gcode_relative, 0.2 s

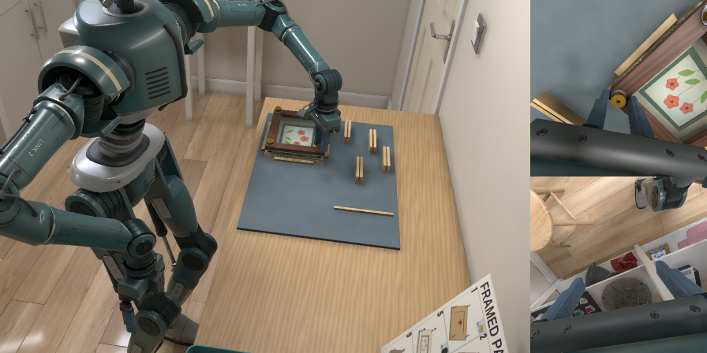R 222 -352 16, 0 -1 -100, 1 100 -1, 110. L 428 331 68, 0 0 -100, -69 73 0, 30. Base. Camera 702 -1020 1003, -25 75 -61, 94 34 4

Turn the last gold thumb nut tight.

T2 G91 G1 X-0.3 Y-0.3 Z-0.1 A-0.5 B0.0 C24.2 S29.5
